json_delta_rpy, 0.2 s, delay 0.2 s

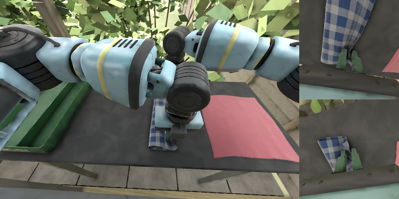R 580 -63 877, 0 0 -100, 1 -100 0, 14. L 370 -59 876, 0 0 -100, 0 -100 0, 14. Base. Head 3 49. Camera 219 4 1219, 66 3 -75, 5 -100 0

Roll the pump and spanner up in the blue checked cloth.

{}
